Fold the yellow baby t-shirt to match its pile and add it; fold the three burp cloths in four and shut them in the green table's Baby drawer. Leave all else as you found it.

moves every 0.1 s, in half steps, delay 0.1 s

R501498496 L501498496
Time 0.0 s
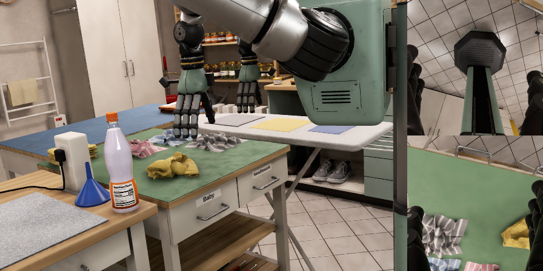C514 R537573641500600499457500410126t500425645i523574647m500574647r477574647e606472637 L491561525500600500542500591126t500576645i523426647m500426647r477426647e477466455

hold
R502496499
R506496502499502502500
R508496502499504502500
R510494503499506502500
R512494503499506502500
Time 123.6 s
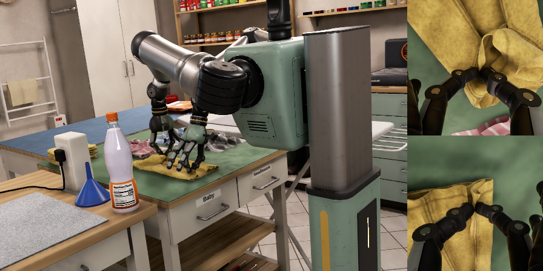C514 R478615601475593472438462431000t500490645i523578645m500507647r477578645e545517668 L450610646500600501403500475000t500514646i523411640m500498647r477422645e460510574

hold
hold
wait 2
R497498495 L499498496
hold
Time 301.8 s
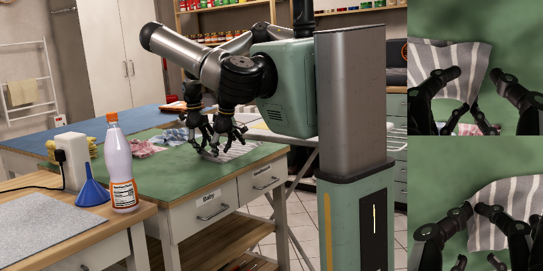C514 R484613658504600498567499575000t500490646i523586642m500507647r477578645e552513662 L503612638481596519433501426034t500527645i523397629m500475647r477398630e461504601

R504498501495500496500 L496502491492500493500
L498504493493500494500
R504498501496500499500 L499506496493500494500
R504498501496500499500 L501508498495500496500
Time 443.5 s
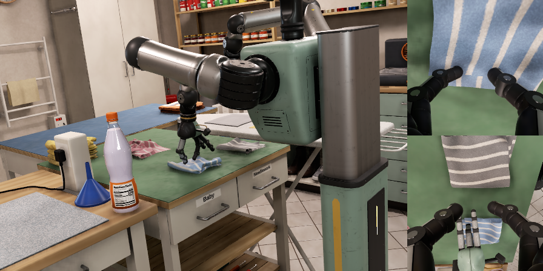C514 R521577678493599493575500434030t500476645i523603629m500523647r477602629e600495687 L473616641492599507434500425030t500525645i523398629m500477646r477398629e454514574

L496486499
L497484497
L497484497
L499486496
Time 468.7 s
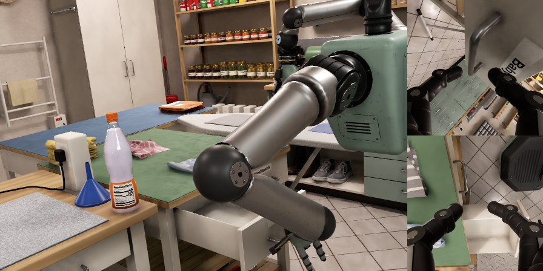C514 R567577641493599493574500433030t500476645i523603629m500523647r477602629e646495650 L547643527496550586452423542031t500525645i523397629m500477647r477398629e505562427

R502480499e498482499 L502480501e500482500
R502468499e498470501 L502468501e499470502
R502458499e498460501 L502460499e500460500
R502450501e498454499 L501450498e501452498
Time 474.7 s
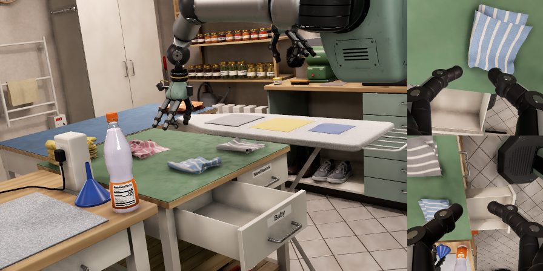C514 R567534642493599493574500433030t500476645i523603629m500523647r477602629e647453650 L470576619490599508564500577031t500525645i523397629m500477647r477398629e502486545

L491492508499508502500
hold
hold
hold
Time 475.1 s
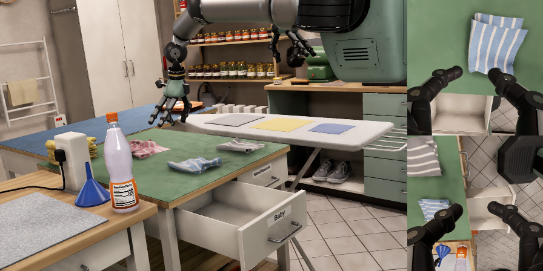C514 R567534642493599493574500433030t500476645i523603629m500523647r477602629e647453649 L468575621490599508567501575031t500525645i523397629m500477647r477398629e504486548

L501500496
R501502498 L501502496
R501512498e494514500 L501512496e507522506
R501524496e494528500 L501526496e505538506
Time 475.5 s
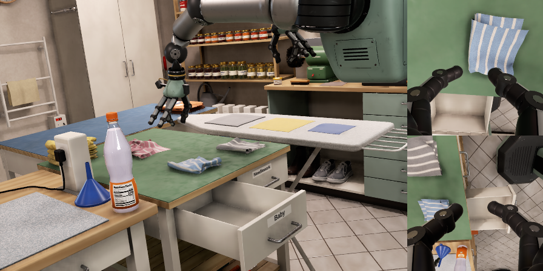C514 R567535642493599493574500433030t500476645i523603629m500523647r477602629e647453650 L468576621490599508567501575031t500525645i523397629m500477647r477398629e505487548

R499536496e494538500 L502540494e505548506
R499548496e493546502 L502548494e505550506
R501550496e493548502 L502550494e507554506
R501546498e493546502 L501544496e507552506
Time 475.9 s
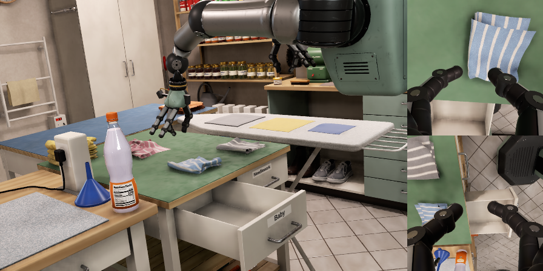C514 R567546642493599493574500433030t500476645i523603629m500523647r477602629e647464650 L468587621490599508567501575031t500525645i523397629m500477647r477398629e504498548

R501540496e494542500 L501540496e507548506
R501540496e494544500 L502542494e507548506
R501538496e494542500 L502538494e505548506
R501540496e494542500 L502540494e505548506
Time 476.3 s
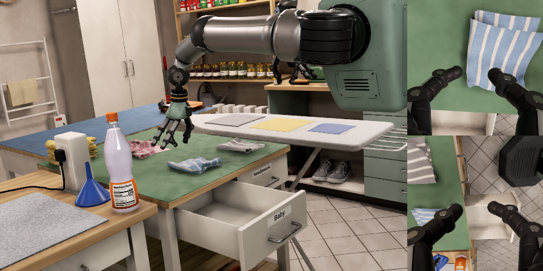C514 R567556642493599493574500433030t500476645i523603629m500523647r477602629e647473650 L468597621490599508567501575031t500525645i523397629m500477647r477398629e504507548

R501538496e494542500 L501538496e507546506
R501538498e494542500 L501538496e507548506
R501538498e494542500 L501538496e505546506
R499530496e494538498 L502530494e505540506
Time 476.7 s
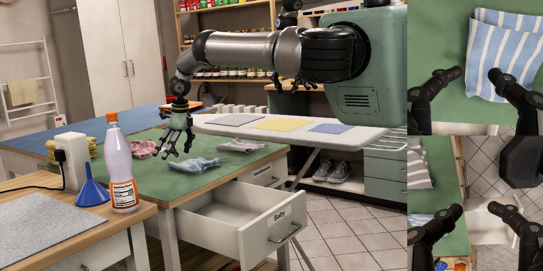C514 R567565642493599493574500433030t500476645i523603629m500523647r477602629e647482650 L468606621490599508566501575031t500525645i523397629m500477647r477398629e505517548

R499516496e494524498 L502516494e505528506
hold
hold
hold
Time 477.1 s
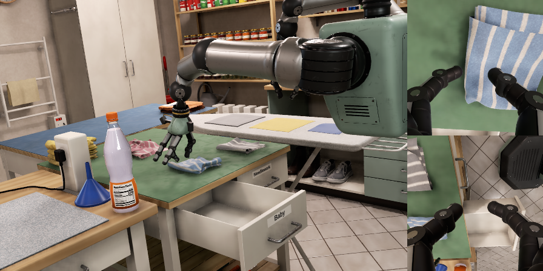C514 R567567642493599493574501433030t500476645i523603629m500523647r477602629e647485650 L468608621490599508566501575031t500525645i523397629m500477647r477398629e504519548

hold
hold
L501506496
L502514494501500498500
L502522492
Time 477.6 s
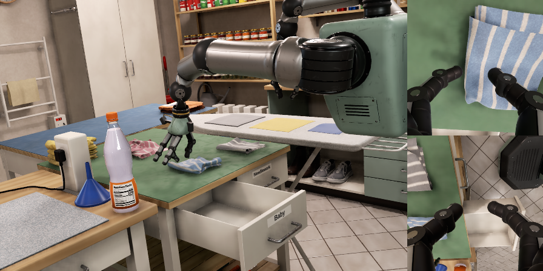C514 R567567642493599493574500433030t500476645i523603629m500523647r477602629e647485650 L468609621490599508567501575031t500525645i523397629m500477647r477398629e505520548

L500526492
L500524494501500498500
L500522494
L500518494
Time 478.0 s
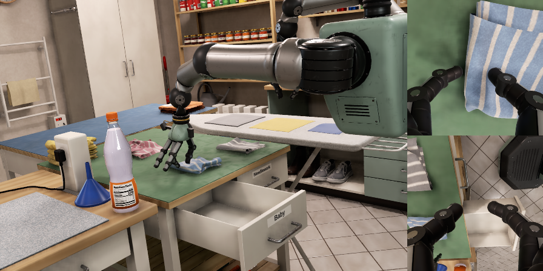C514 R567567642493599493574500433030t500476645i523603629m500523647r477602629e647485650 L468614620491599508566500575031t500525645i523397629m500477647r477398629e504523548

R501498496 L500512494
hold
hold
hold
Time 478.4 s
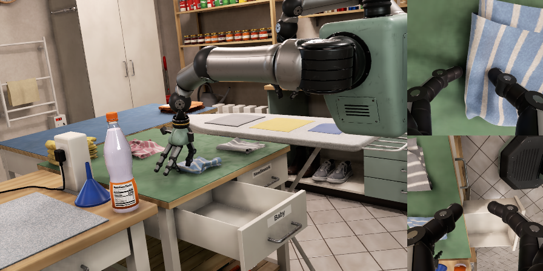C514 R567567642493599493574500433030t500476645i523603629m500523647r477602629e647485650 L468617620492599508566500575031t500525645i523397629m500477647r477398629e504525548

hold
hold
L500498494
hold
L502498494
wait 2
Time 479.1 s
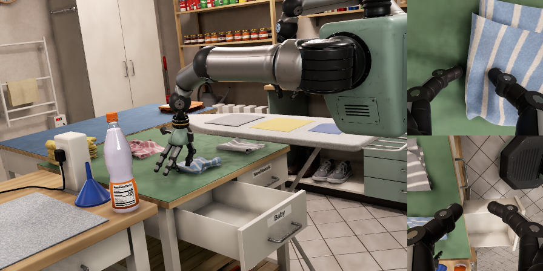C514 R567567642493599493574500433030t500476645i523603629m500523647r477602629e647485650 L468617620492599508566500575031t500525645i523397629m500477647r477398629e504525548

hold
L501502496
L501506496
L501506496
L501506496
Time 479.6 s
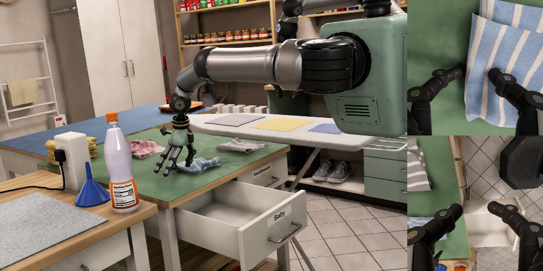C514 R567567642493599493574500433030t500476645i523603629m500523647r477602629e647485650 L468618620492599508566499575030t500525645i523397629m500477647r477398629e504525548

hold
L500506494
hold
hold
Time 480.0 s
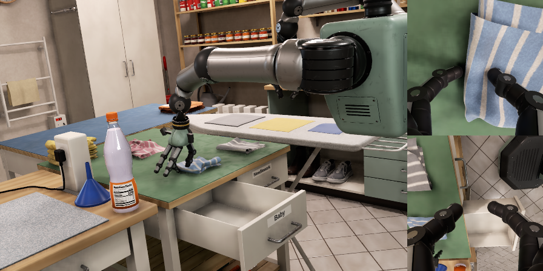C514 R568567642493599493574500433030t500476645i523603629m500523647r477602629e647485650 L468618620492599509567499575030t500524645i523397629m500477647r477398629e504526548

hold
Lt500497500m500503500
Lt500496500m500505500
hold
Lt500496500m500505500
Lt500496500m500505500
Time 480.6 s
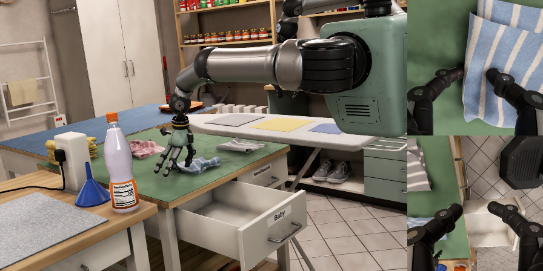C514 R567567642493599493574500433030t500476645i523603629m500523647r477602629e647485650 L468618620492599509567499575023t500522645i523397629m500481647r477398629e504526548

L502506492498500501500t500496500m500505500
Lt500496500m500505500
Lt500496500m500505500
Lm500506500
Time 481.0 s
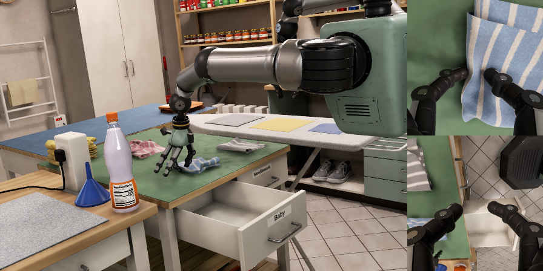C514 R567567642493599493574500433030t500476645i523603629m500523647r477602629e647485650 L468618620491599508567499575017t500519645i523397629m500485647r477398629e505526549

Lt500501500
L502506494m500507499
L504506495498500499500m500507499
L504506495m500507499
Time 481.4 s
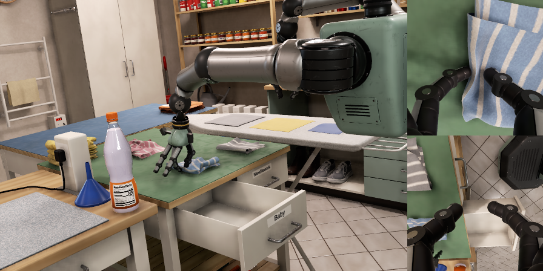C514 R567567641493599493574500433030t500476645i523603629m500523647r477602629e647485650 L467618620491599508566500575013t500520645i523397629m500489647r477398629e505526549

Lm500507499
Lt500501500m500507499
Lm500507499
Lm500507499
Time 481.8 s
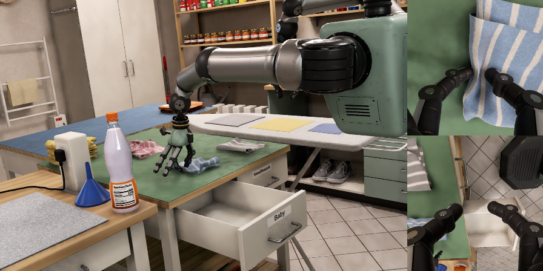C514 R567567641493599493574500433030t500476645i523603629m500523647r477602629e647485650 L467618619491599507566500575012t500521645i523397629m500492648r477398629e505526549

Lm500507499
Lt500498499m500506497
Lt500492498i500505504m500513494r500502502
Lt500488496i500506505m500518489r500506505
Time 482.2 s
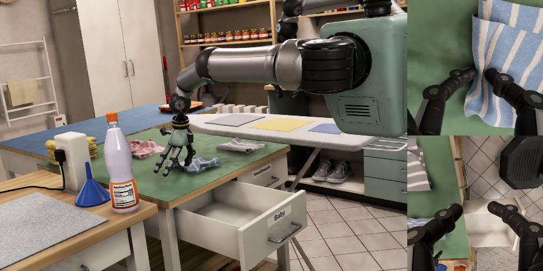C514 R567567642493599493574500433030t500476645i523603629m500523647r477602629e647485650 L467618620491599507566500575007t500521644i523397629m500496647r477398629e505526549

Lt500488496i500506505m500518490
Li500506505r500507505
Li500506505r500506505
Li500507505r500507505
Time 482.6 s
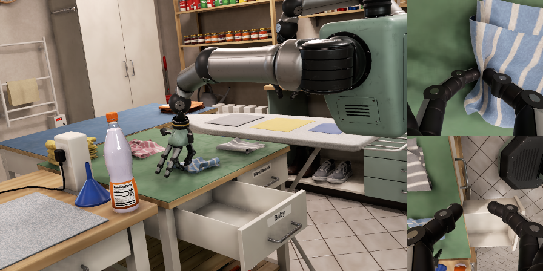C514 R567567642493599493574500433030t500476645i523603629m500523647r477602629e647485650 L468618620491599507566500575001t500518643i523405636m500499645r477405636e505526549

Li500507504r500507504
L502496494i500506504r500506504
L501486490i500507504r500506504
L496484484500496500500t500491497i500507504m500515492r500507504
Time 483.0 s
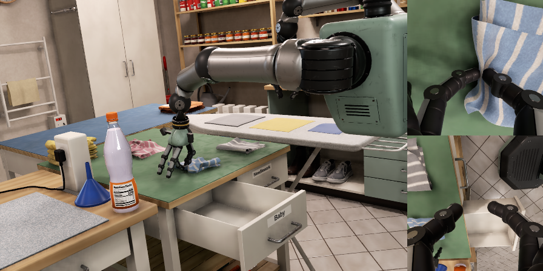C514 R567567642493599493574500433030t500476645i523603629m500523647r477602629e647485650 L468617620492599507567500575000t500518643i523412640m500499645r477412640e505526549

L491490474500492500500t500495499i500505503m500509496r500505503
L489494468499486498500t500497500i500504502m500505498r500502501
L485496465499482498500r500501500
L490498464499478498500i500501500m500506497
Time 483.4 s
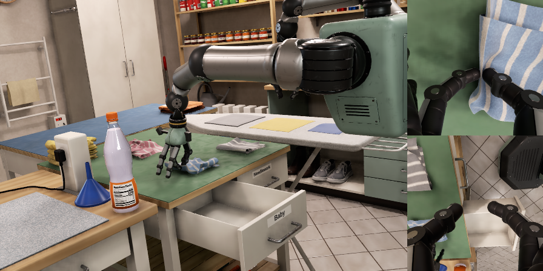C514 R567567642493599493574500433030t500476645i523603629m500523647r477602629e647485650 L465615614492600506559500581001t500518644i523419644m500499645r477417643e500523544

L495498461499476498500t500496499
L498498462499474498500i500501500r500502501
L502498465499474498500
L506498466499476498500
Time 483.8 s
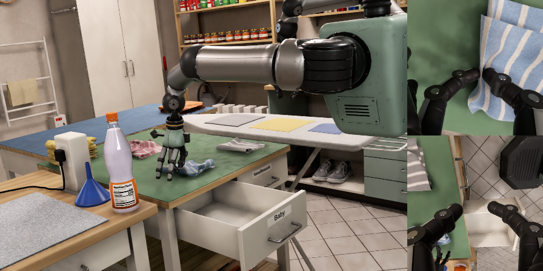C514 R567567642493599493574500433030t500476645i523603629m500523647r477602629e647485650 L464615606493600503542500591001t500518644i523420644m500499645r477419644e495522538

L508500467499476498500
L509498469499474498500i500499500
L511500470499474498500e489492482
L512498472499476498500
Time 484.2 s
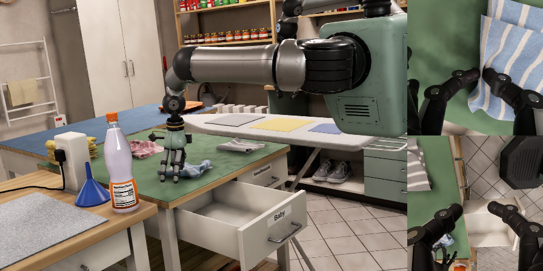C514 R567567642493599493574500433030t500476645i523603629m500523647r477602629e647485650 L466615601494600502527500596001t500518644i523420644m500499645r477420644e492522533

L514498473499476498500
L515498475501474498500
L515500475501474498500e492494485
L517498476499476496500e494486486
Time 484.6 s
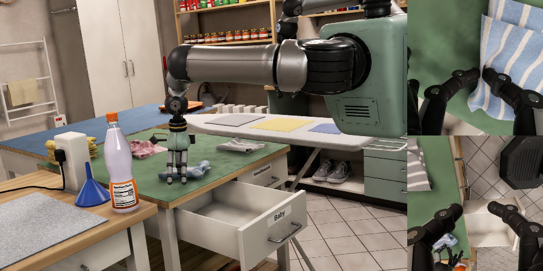C514 R567567642493599493574500433030t500476645i523603629m500523647r477602629e647485650 L469616595495600500505500600001t500518644i523419644m500499645r477420644e488520527

L519498478499476496500
L519500478501476498500
L521498479501474498500e494490486
L523498478501474498500e495488488
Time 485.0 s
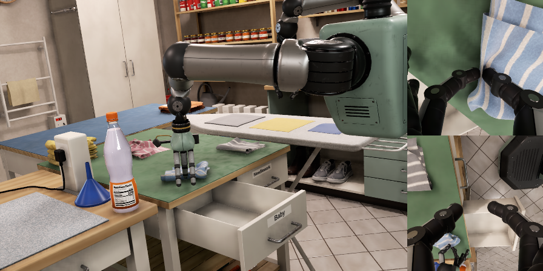C514 R567567642493599493574500433030t500476645i523603629m500523647r477602629e647486649 L473616591497600500489500599001t500518644i523419644m500499645r477420644e487520524

L525498478501476498500m500507497
L526500481501476498500
L525498480499476498500e498488491
L525498478499476498500e498486491
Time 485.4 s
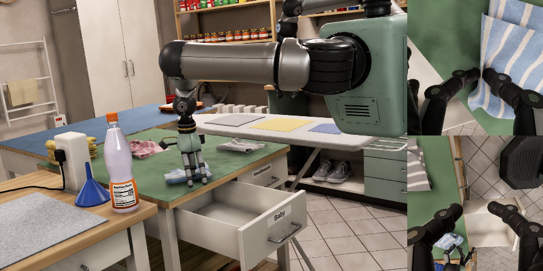C514 R567567641493599493574500433030t500476645i523603629m500523647r477602629e647485650 L479616587499600499468500595001t500518644i523419644m500500645r477420644e485517519

L529498479501478498500
L529498479501478498500
L529498479501478498500
L530498482500478500500e496498491
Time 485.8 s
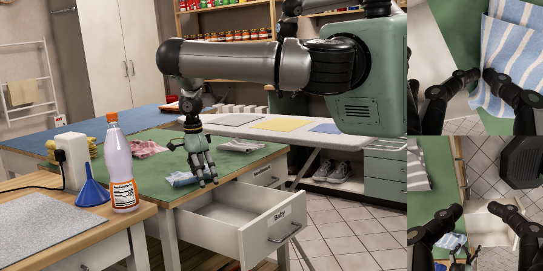C514 R567567641493599493574500433030t500476645i523603629m500523647r477602629e647485650 L484615583500600500454500589001t500518644i523419644m500500645r477420644e484517516

L528500483500482500500e500484494
L523498486501486498500e501484496
L518498489501488498500e499496496
L510498493e500502500
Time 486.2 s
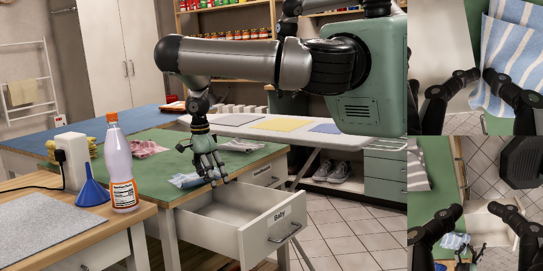C514 R567567642493599493574500433030t500476645i523603629m500523647r477602629e647485650 L489615580500600500443500582001t500518644i523419644m500500645r477420644e483514513

Le499506502
hold
hold
hold
hold
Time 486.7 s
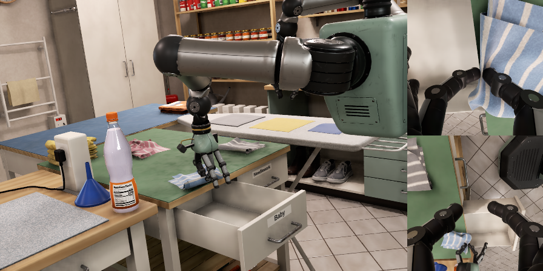C514 R567567642493599493574500433030t500476645i523603629m500523647r477602629e647485650 L490615580500600500441500581001t500518644i523419644m500500645r477420644e483515513

hold
L502500499
L502500501
hold
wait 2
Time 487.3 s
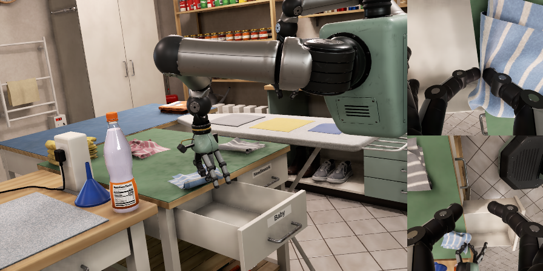C514 R567567642493599493574500433030t500476645i523603629m500523647r477602629e647485650 L490616580500600500441500581001t500518644i523419644m500500645r477420644e483515513

hold
L509500490500496500500
L518502482500492500500
L526506476499488502500
L529510473499486502500
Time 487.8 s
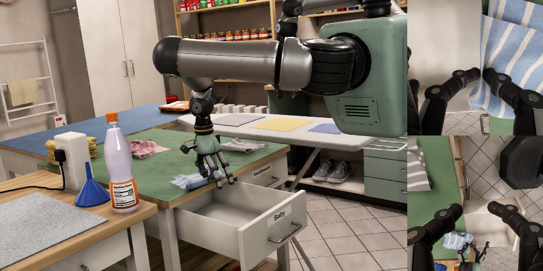C514 R567567642493599493574500433030t500476645i523603629m500523647r477602629e647485650 L494616577500600500437500578001t500518644i523419644m500500645r477420644e482516511

L528516475500488500500
L528518477500490500500
L525524478500490500500
L522530481500492500500
